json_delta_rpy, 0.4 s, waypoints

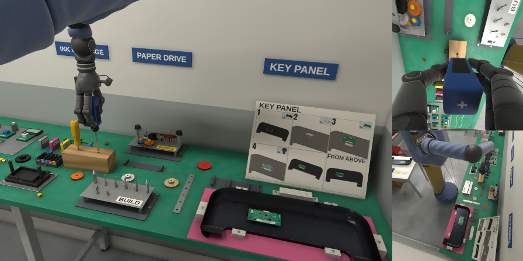R 676 -2 215, -3 -2 -100, -99 -15 3, 35, tips 0 -28 175, 15 30 178, -15 30 178. Base. Camera -143 -681 680, 84 29 -45, 33 -94 2

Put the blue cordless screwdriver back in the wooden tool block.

{"arm": {"position": {"x": -1.0, "y": -1.4, "z": -45.3}, "rotation": {"roll": -0.3, "pitch": -0.4, "yaw": -0.3}, "grip": 0.14, "thumb": {"thumb_x": 0.0, "thumb_y": 27.3, "thumb_z": -11.3}, "index": {"index_x": 0.0, "index_y": -23.1, "index_z": -7.6}, "middle": {"middle_x": 0.0, "middle_y": -23.2, "middle_z": -6.9}}, "base": {"forward": 0.0, "left": 0.1, "turn_left": 0.0}}
